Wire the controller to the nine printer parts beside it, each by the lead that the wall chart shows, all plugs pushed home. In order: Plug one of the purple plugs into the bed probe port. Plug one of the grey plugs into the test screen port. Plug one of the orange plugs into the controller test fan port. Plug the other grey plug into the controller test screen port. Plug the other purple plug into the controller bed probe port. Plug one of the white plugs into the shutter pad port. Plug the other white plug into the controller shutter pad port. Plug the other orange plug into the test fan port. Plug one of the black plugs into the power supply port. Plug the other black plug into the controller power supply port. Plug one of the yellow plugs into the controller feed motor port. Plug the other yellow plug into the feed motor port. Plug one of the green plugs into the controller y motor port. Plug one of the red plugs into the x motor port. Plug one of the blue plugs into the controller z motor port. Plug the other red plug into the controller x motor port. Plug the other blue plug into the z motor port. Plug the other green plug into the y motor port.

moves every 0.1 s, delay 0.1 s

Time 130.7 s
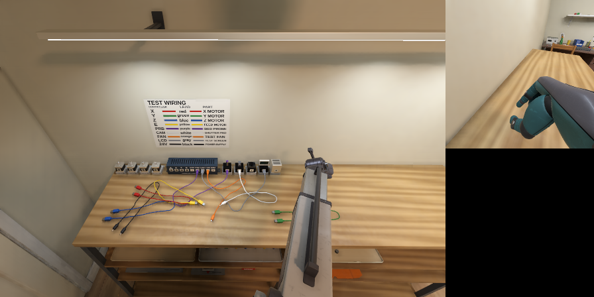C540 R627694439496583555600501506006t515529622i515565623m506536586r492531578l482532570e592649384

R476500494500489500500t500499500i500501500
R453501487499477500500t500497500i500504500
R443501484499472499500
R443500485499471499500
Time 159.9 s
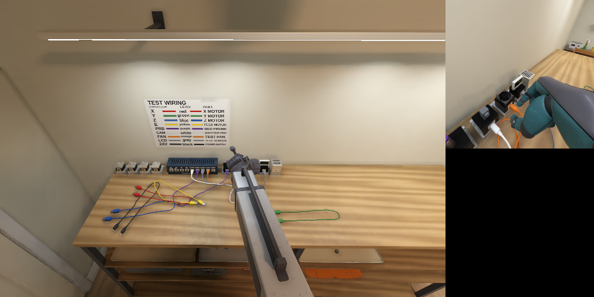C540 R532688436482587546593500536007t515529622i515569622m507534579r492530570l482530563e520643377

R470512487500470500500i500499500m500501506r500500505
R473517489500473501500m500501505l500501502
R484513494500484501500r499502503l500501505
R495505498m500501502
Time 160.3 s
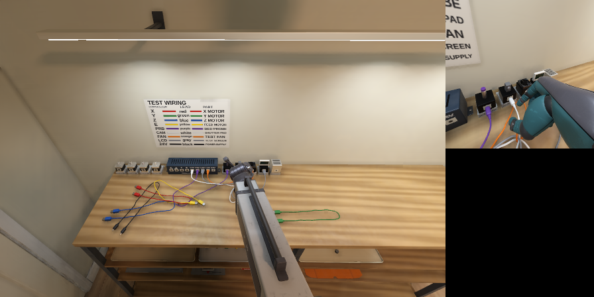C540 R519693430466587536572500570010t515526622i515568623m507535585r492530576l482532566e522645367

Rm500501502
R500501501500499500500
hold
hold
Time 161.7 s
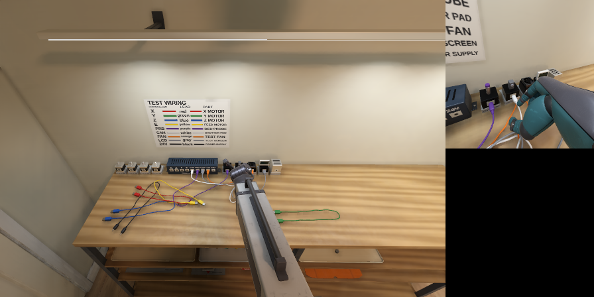C540 R518694429464587535570500572011t515526622i515568623m507536587r491532579l482532570e523647366

B498532500
B497542500
B496549499
B496554499
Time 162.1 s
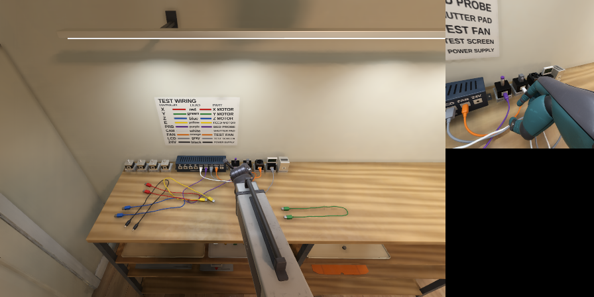C540 R511693427465587535571500571011t515526622i515568623m507536587r491532579l482532570e517646365

R500500500 B496558500
B496559500
B496557499
B496552499
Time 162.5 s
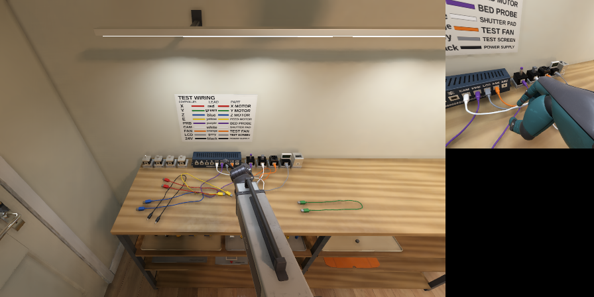C539 R515690430465587535571500570011t515526622i515568623m507536587r491532579l482532570e522643368

B496546500
B497539500
B498528499
B499517500
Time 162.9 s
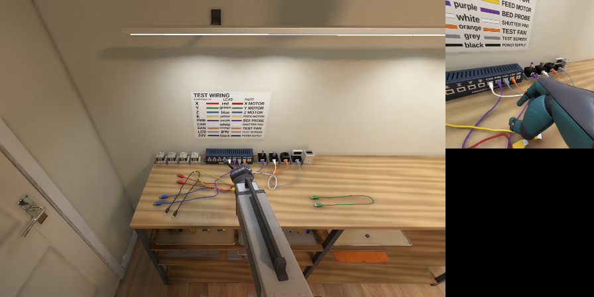C540 R515695427465587536571499570011t515526622i515568623m507536587r491532579l482532570e520648364

hold
hold
hold
hold
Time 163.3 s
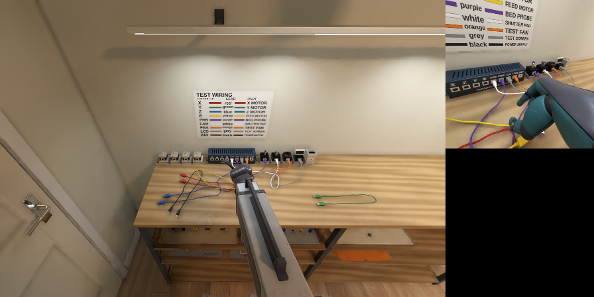C539 R518690431465587535571500571011t515526622i515568623m507536587r491532579l482532570e521642368

R485496494500487500500
R473492489500474500500
R469491487500471500500
R469491488500471500500
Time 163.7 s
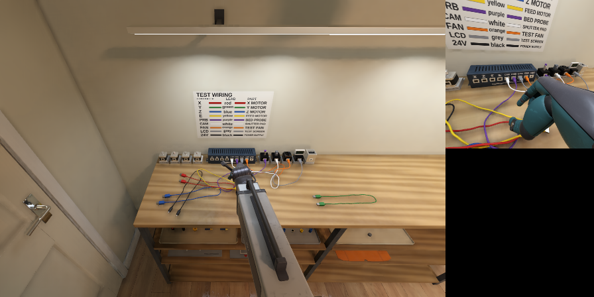C539 R510688427458587526552500585011t515526622i515568623m507536587r491532579l482532570e522641366

R467492488500470501500
R466493488500469501500
R467494488500470501500
R468495488500470501500
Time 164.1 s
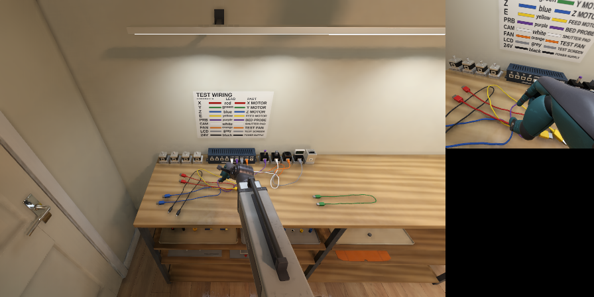C539 R495685421452587506512500599011t515526622i515568623m507536587r491532579l482532570e523638366

R467497487500469501500
R465499487500469501500
R466500488500470502500
R467502489499471501500
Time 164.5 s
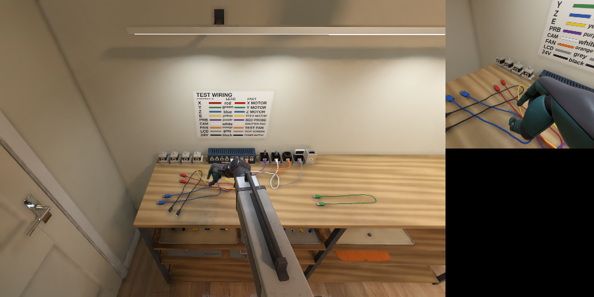C539 R481684414454587485468500595011t515526622i515568623m507536587r491532579l482532570e520638371

R466504488499470501500
R464506487499469501500
R466507487500470501500
R466507487500471501500
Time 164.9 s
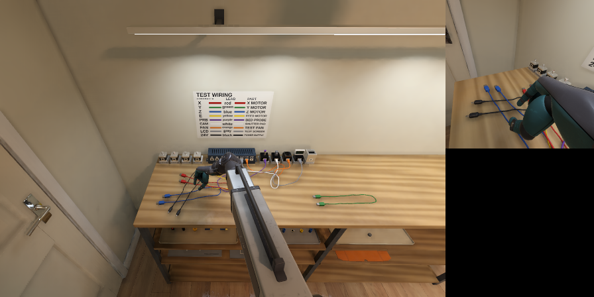C539 R465686407466587464427500568011t515526622i515568623m507536587r491532579l482532570e510640384

R465508487499471500500
R465510487499470500500
R468512488499473501500
R473513490500478501500
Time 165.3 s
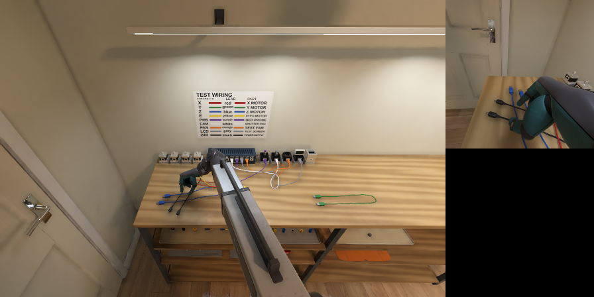C539 R453690401482587454407500537011t515526622i515568623m507536587r491532579l482532570e499643393

R482516493500485500500
R490517496499491500500
R495512499499495501500
R498506500
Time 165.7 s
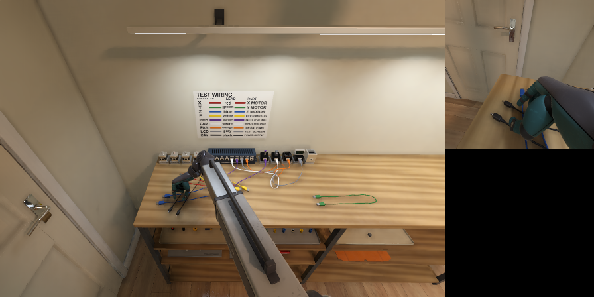C539 R446697398491586451402500518011t515526622i515568623m507536587r491532579l482532570e488649398

hold
hold
hold
hold
R502505494500504500500
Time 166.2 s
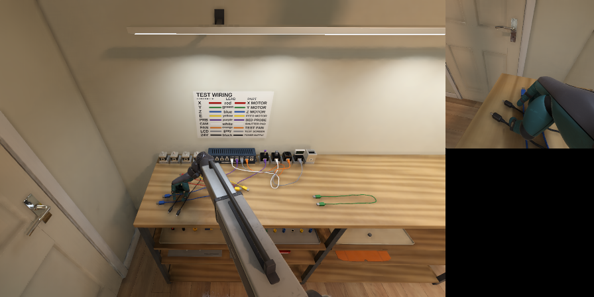C539 R446698398491586450401500517011t515526622i515568623m507536587r491532579l482532570e487650399

R502511487500507499500
R502513483500508500500
R502512484500507500500
R502512487500506500500
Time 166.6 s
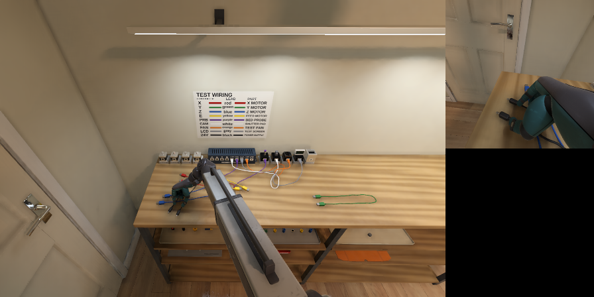C539 R446702392487586451403500526011t515526622i515568623m507536587r491532579l482532570e489653392

R502512489500505500500t500502500i500501500
R501511493500503500500t500505500i500498500
R500509496
R500507499t500505500
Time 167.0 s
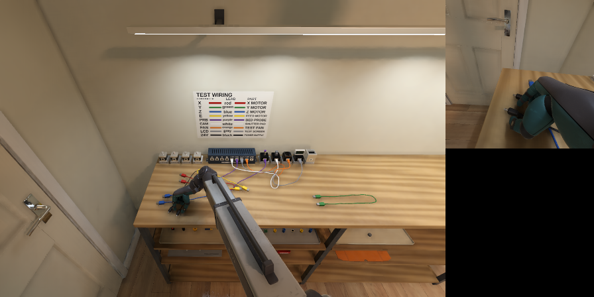C539 R447707388484587452405500532008t515529622i515568623m507536587r491532579l482532570e491657384

Rt500504500i500497500
Rt499504500i500497500
Rt499504500i501497500
Rt499505500i501496500
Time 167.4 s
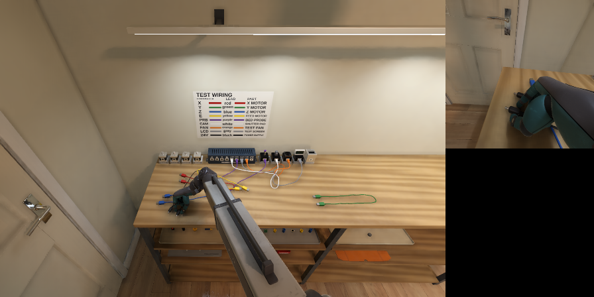C539 R447708388484586452405500532002t516533622i515565623m507536587r491532579l482532570e491659384

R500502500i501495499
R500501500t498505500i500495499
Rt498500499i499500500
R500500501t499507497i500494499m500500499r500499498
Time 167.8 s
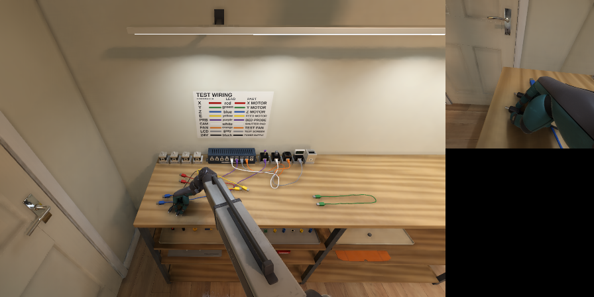C539 R447708388484587452405500532000t516535623i516561622m507536587r491532579l482532570e491659384

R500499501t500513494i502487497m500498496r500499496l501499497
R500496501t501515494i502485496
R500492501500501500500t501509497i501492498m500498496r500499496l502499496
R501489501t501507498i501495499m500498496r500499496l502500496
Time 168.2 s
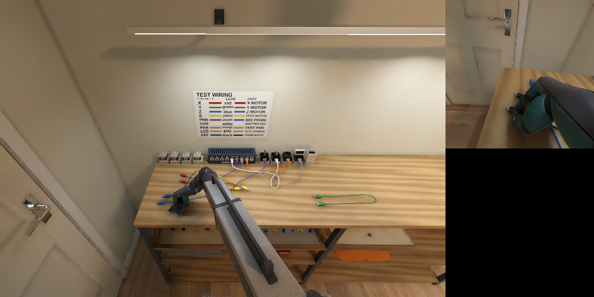C539 R447707388484587452405500532000t516536622i516559622m507534584r491531576l482531567e491658384

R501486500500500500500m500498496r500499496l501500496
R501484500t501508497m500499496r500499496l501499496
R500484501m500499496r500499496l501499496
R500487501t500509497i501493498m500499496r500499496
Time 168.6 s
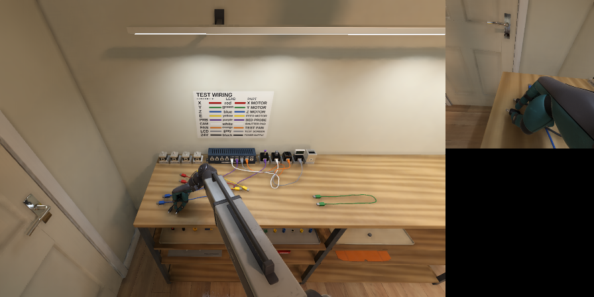C539 R447700387484587453405500532000t516540621i517556621m507533579r491529572l484531562e491653383

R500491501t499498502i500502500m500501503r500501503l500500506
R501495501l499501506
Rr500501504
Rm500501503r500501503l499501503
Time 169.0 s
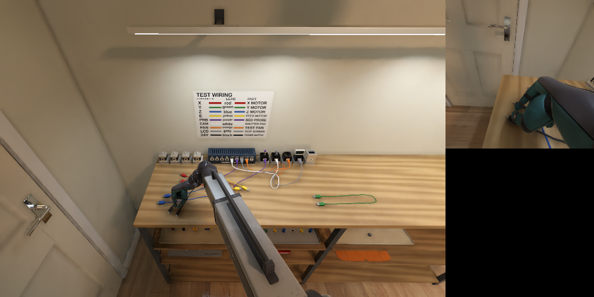C539 R447697388484587453405500532000t516539622i517557621m506533580r491530574l483531565e491649383

Rm500501503r500501503
Rm500501503l500501502
Rm500501503l500501504
R501500503t499491500i498508502m500501503
R503500513500497500500t499488500i498512502m500501503
R505501522500495500500m500502504
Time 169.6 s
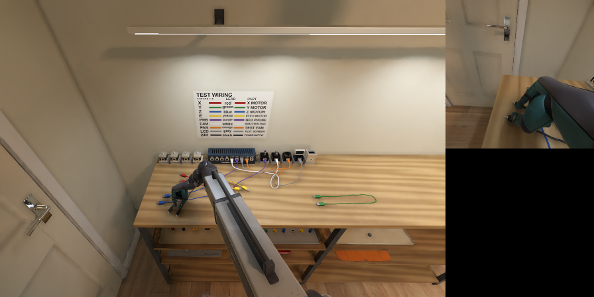C539 R447697390485587452405500531002t515532622i516564622m506535584r491531578l482532570e491649386

R504501518
R502500508500498500500
R501500502
R501500501
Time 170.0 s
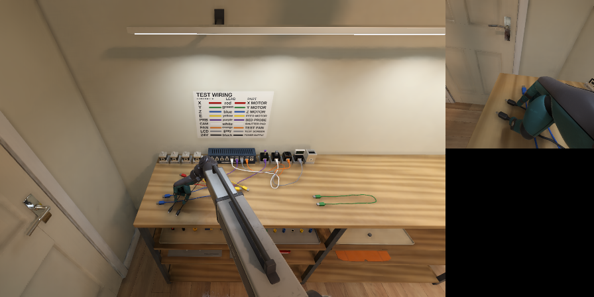C539 R448697394487587452404500527011t515527622i515569623m506536587r491531578l482532570e491650391

hold
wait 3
R499508494500503500500
R497516488500506501500
R496518486500506501500
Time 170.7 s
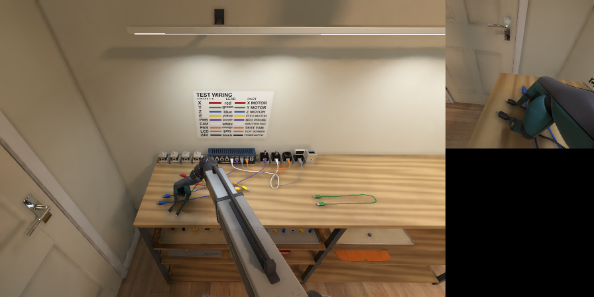C539 R448699393486587452404500529011t515526622i515569623m506537587r491531578l482532570e491651390

R497517488500504500500
R498514492500503500500
R499511496
R500508498
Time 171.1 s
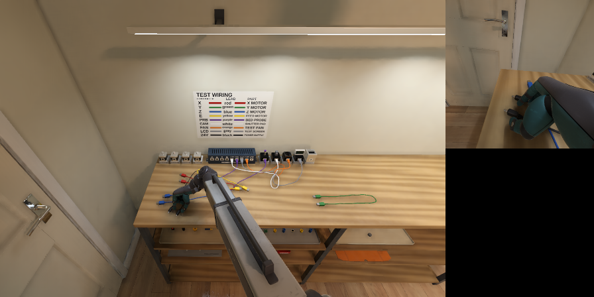C539 R446707388482587453407500536011t515526622i515569623m506537587r491531578l482532570e491658383

R500506500
hold
hold
Rt499499500
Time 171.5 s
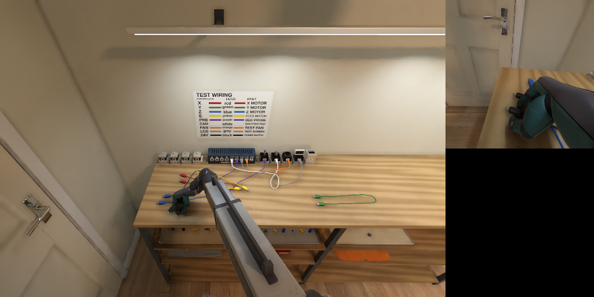C539 R446708388482587453407500536011t516527622i515569623m506537587r491531578l482532570e491659383

hold
Rt498498501
hold
Rt498499501i500496500
R500502500t499503500i501493499
R500501500t499504500
hold
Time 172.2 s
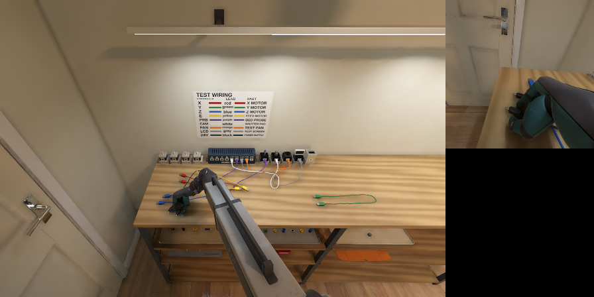C539 R446708388482587453407500535008t516527622i516564622m506537587r491531578l482532570e491659383

R499502500t499504500i500501500
Rt499504500
R500501501
R500502501t499505500i500502500
Rt498505500
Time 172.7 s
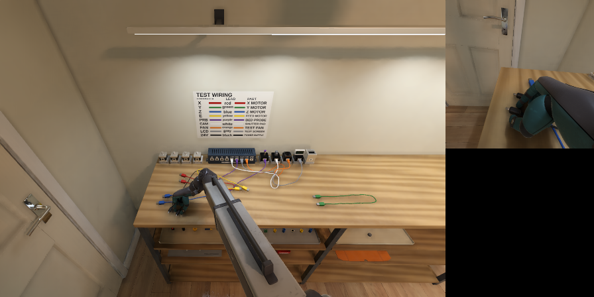C539 R446708388482587453407500536004t517531622i516564622m506537587r491531578l482532570e491659383

Rt498505500i499506501
R500501501t498505500i499506501
R500502501t498505499
Ri500496499m500500499
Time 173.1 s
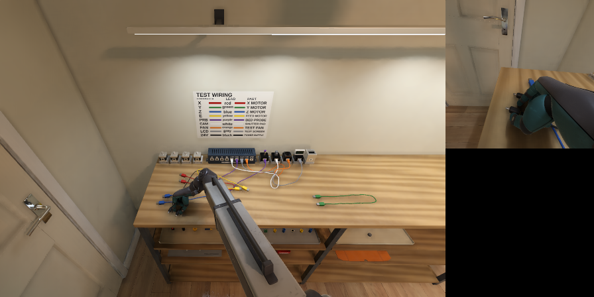C539 R446708388482587453407500536003t517535623i515571623m506537587r491531578l482532570e491659383

Rt498510496i501488498m500499497r500499497l500500499
R499501501t499515494i502483497m500498496r500499496l501499497
R500499501t500516493i503484496m500498496r500499496l502499496
R500498501m500498496r500499496l502500496
